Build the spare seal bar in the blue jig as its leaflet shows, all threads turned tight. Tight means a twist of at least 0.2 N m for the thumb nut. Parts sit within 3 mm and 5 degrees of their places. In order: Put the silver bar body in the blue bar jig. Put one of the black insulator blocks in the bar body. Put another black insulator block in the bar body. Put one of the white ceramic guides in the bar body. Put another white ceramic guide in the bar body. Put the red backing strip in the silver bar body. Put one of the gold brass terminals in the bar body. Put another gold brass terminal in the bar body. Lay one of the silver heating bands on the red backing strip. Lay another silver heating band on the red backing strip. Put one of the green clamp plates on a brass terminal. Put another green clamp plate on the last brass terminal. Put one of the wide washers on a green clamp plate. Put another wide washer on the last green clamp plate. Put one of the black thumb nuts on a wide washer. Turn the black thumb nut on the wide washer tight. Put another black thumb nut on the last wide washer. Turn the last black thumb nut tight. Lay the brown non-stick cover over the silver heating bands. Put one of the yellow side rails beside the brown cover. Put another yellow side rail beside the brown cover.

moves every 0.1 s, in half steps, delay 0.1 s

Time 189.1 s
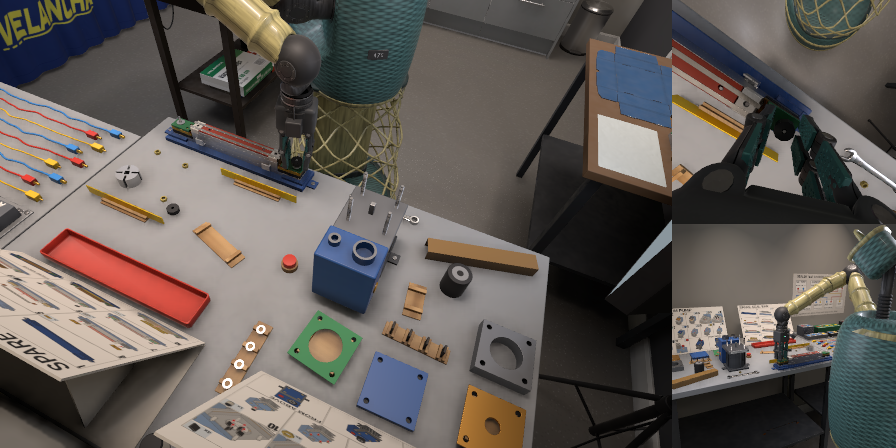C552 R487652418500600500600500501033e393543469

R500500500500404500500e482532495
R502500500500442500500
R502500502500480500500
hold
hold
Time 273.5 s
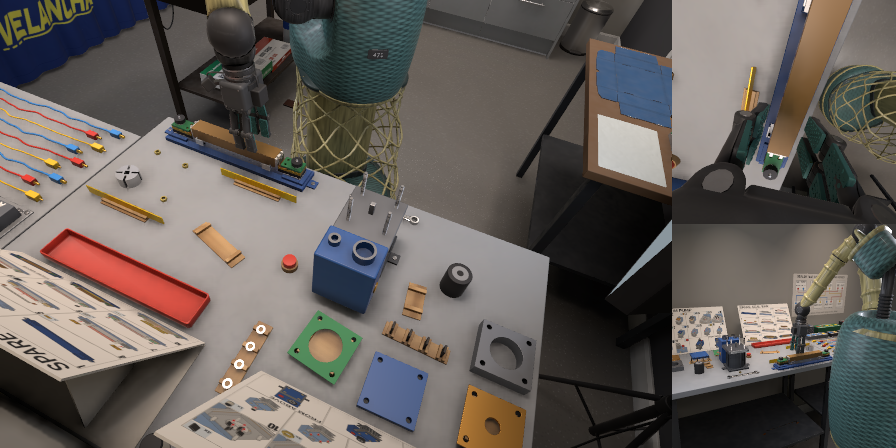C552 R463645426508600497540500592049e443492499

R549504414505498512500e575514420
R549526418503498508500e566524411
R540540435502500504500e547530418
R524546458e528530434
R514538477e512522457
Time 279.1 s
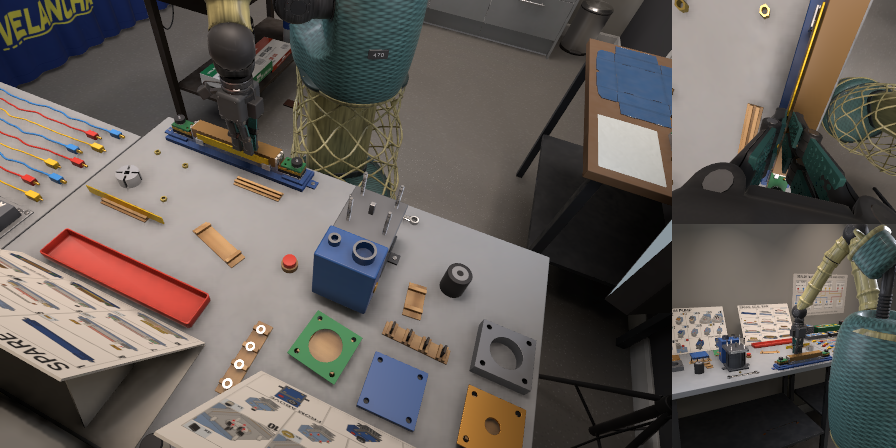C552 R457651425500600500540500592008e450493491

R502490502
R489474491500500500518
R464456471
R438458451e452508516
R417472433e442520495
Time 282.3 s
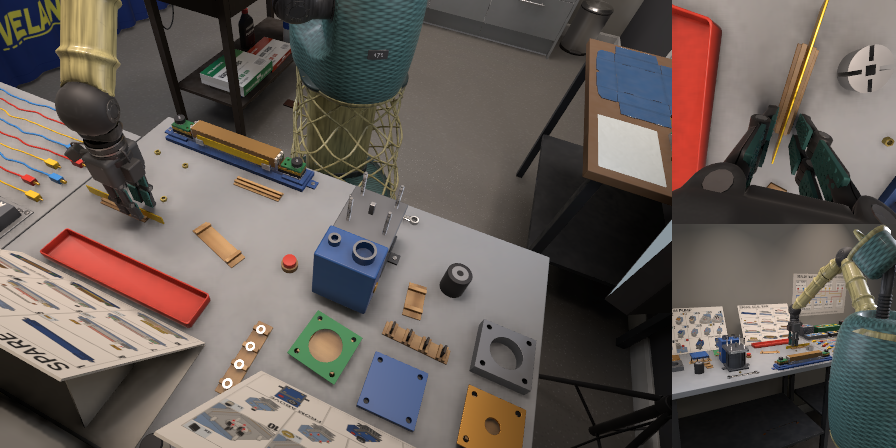C552 R407660383500600501540499592026e418519469

hold
R500498502498500500474
hold
R502498500500500500500
R502498500
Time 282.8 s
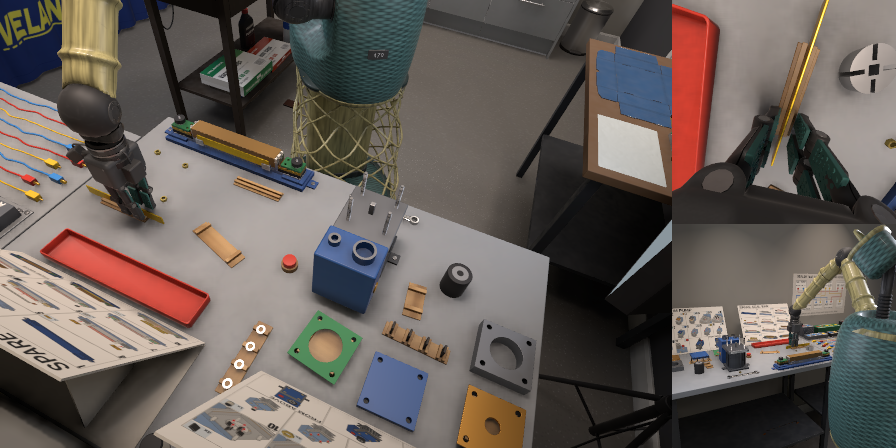C552 R407661384500600500540500592012e418519470

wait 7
R500498500
hold
hold
hold
R502486502
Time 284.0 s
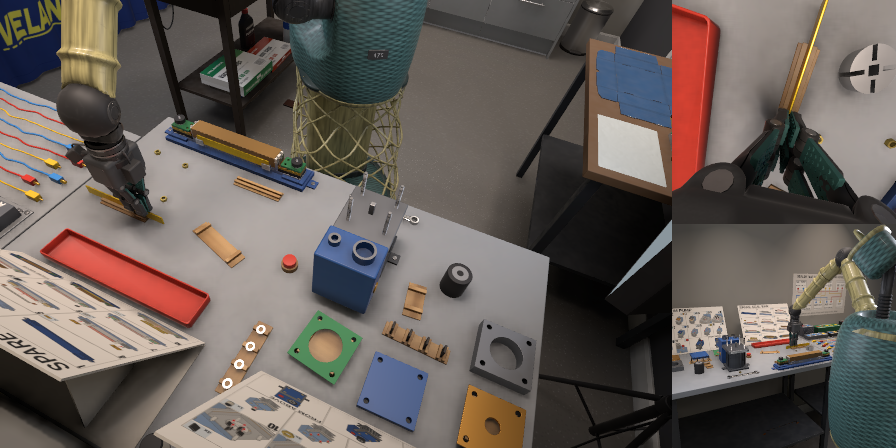C552 R406660384500600500540500592002e418519469

R504472504e501486516
R521452518e511470531
R539440535e524454546
R562438553e537444555
R578446569e545442560
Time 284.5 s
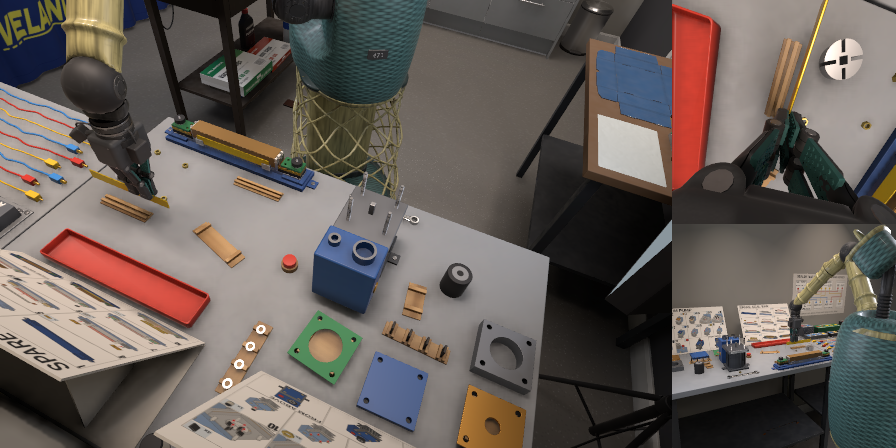C552 R412650389500600499540500592002e420513476

R584458577e551444561
R586466579e549448558
R587472582e549454556
R587478582e550458554
R584486579e550464550
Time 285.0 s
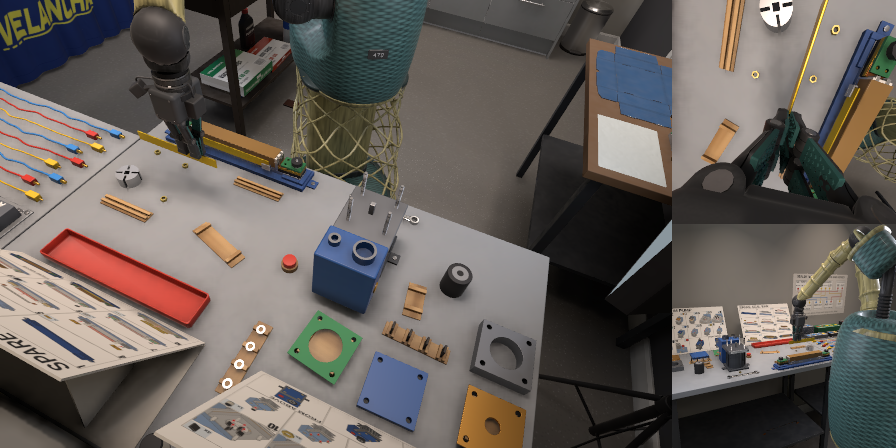C552 R435640410500600499540501592002e435497493

R580492575e579464539
R580502575e612464528
R580510575502502500500e625468521
R567520564e594482508
R546532546e549496492
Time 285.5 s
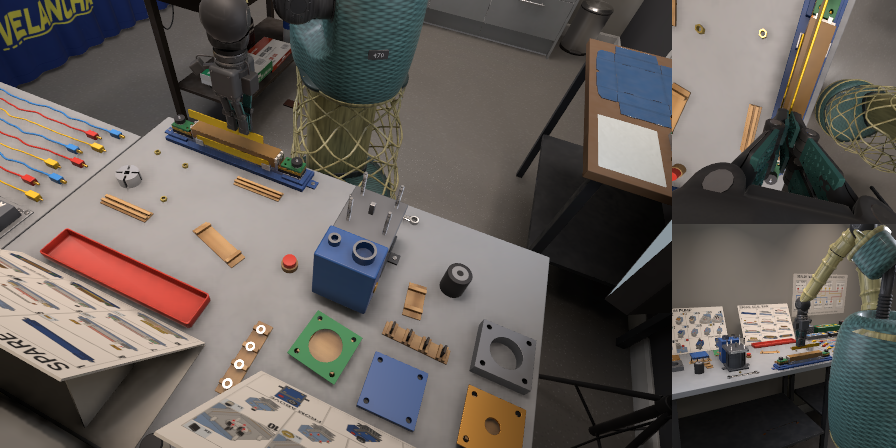C552 R457640430499600500540501592002e460487503

R524528524e513502487
R509514509e501502494
Re498500500
hold
hold
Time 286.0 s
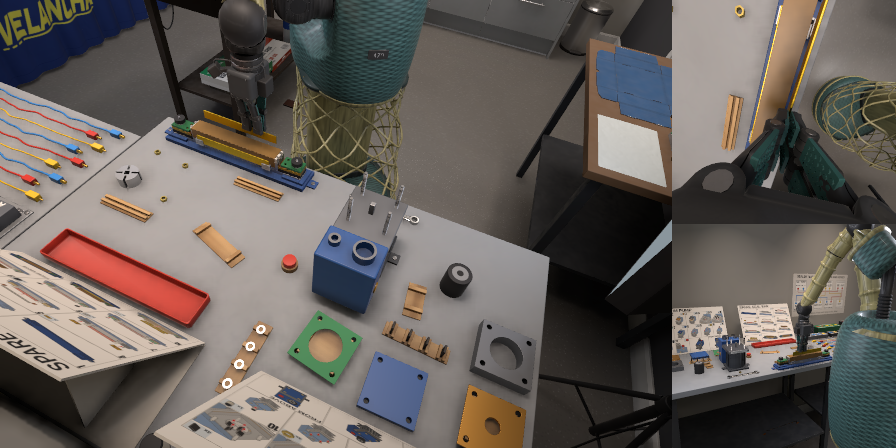C552 R462644435500600500540500592002e467487502

R502502500
R506506501
R506506501
R502506500
R500506500
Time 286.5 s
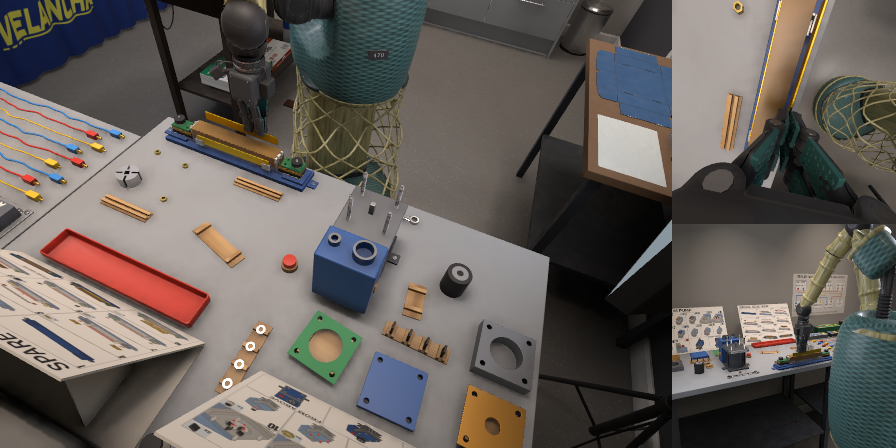C552 R462645435500600500540500592002e467487501

R500506500
R500508500
R500510500
R500510498
R500510498
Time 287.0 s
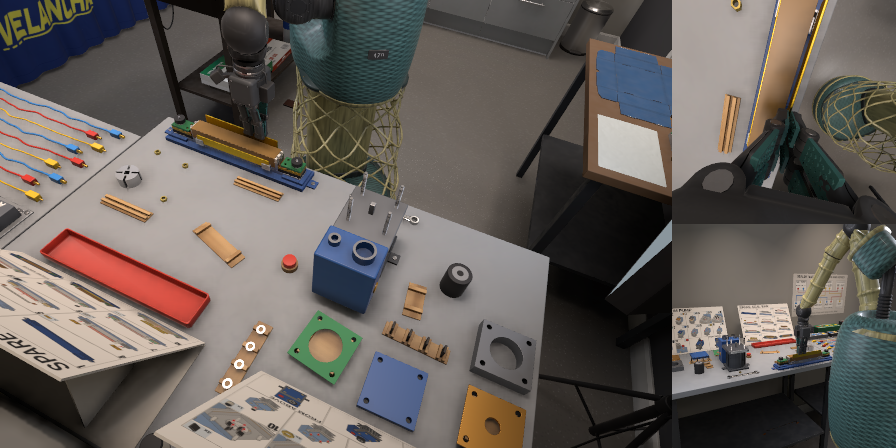C552 R462648435500600500540500592002e467488498

R500510498
R500510498
R500508500
R500504500
R500502500
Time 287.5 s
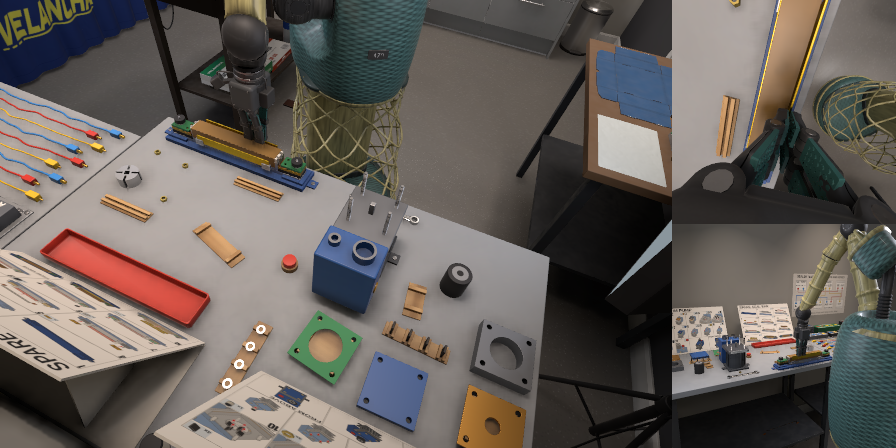C552 R462651434500600500540500592002e467489495

hold
hold
R502498502500500500510
R502500502500500500503
R500500500
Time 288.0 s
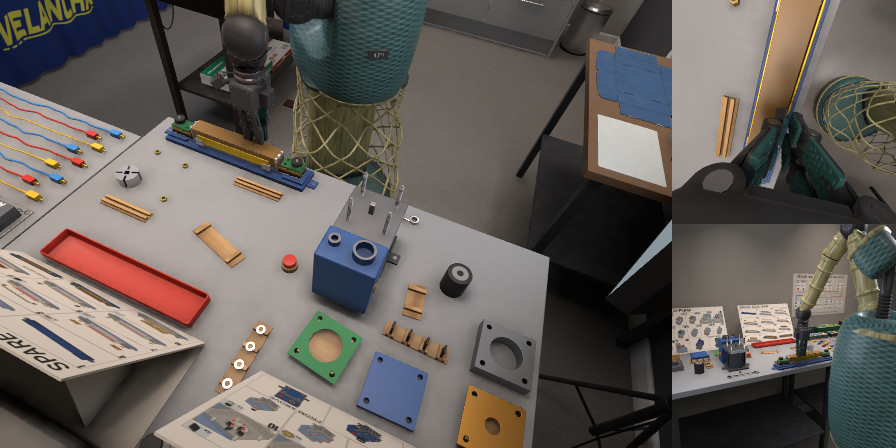C552 R462651435500600500540500592013e467489495

R500488498
R500468498500500500540
R495452488500500500540
R489442469500500500540
R482448446500500500531e487496515
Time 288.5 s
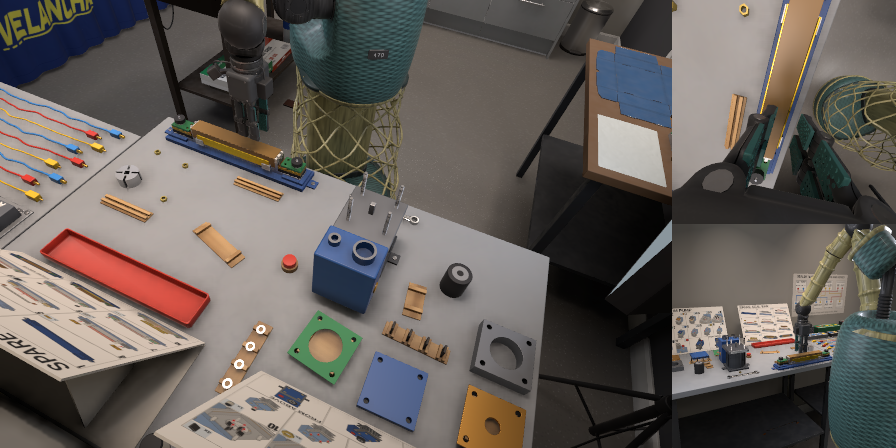C552 R462644433500600500540500592029e467487500

R478456430e481504492
R473464421e482510474
R473470417e485514465
R473474415e485516459
R473478415e486518455
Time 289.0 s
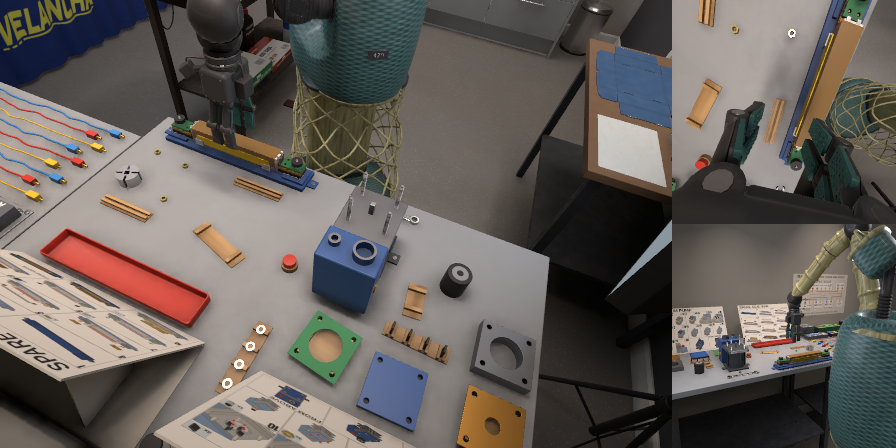C552 R454632412500600500540500592060e463489498

R473480415e484520452
R475482416
R476486424
R481490436
R487494461
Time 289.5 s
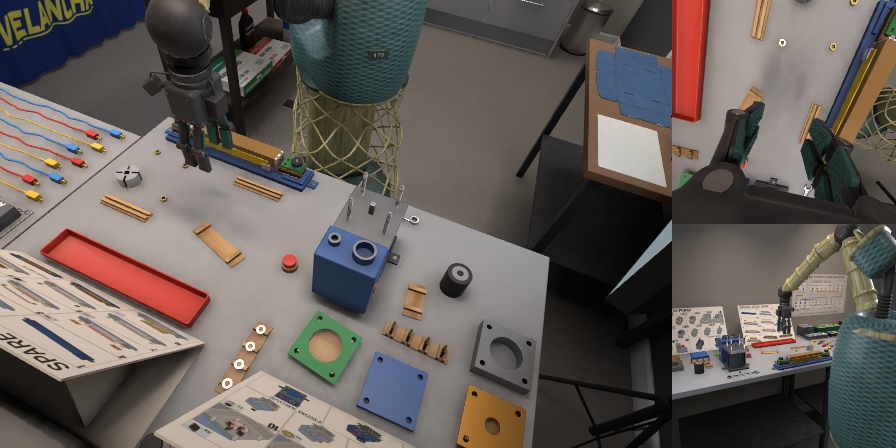C552 R447627390500600501540499592060e459494485

R495498486
hold
R502498502
hold
hold
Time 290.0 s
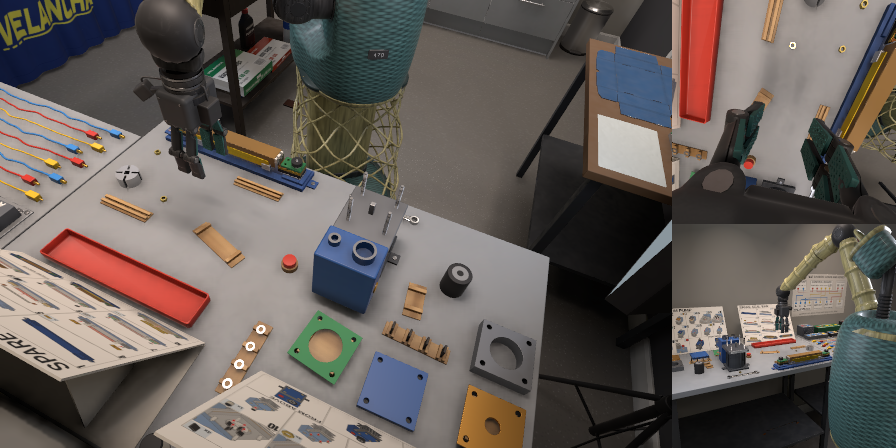C552 R446627387500600500540500592060e458496481

hold
hold
hold
hold
hold
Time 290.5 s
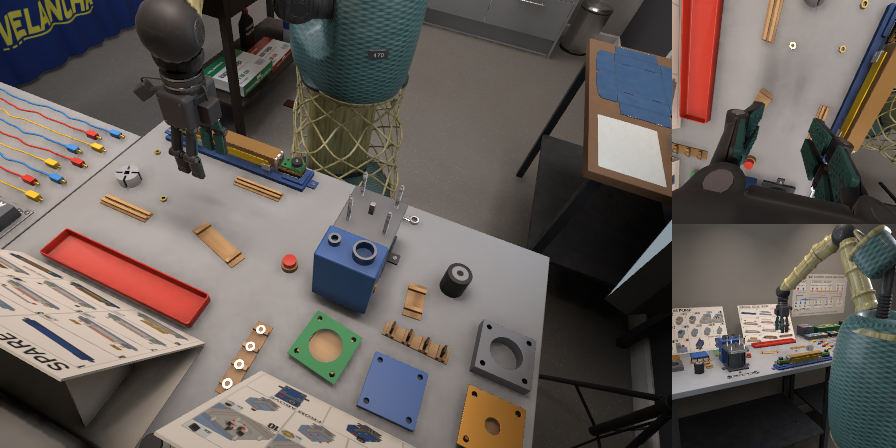C552 R446627387500600500540500592060e459496481

hold
hold
hold
hold
hold
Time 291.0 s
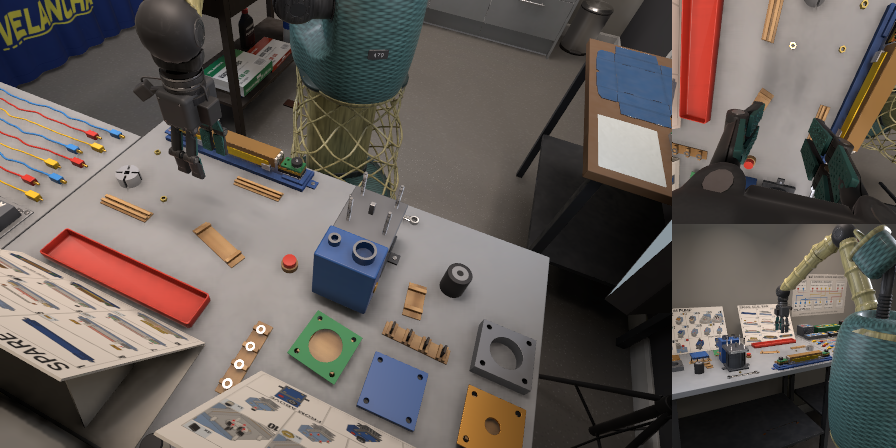C552 R446627387500600500540500592060e459496481

done
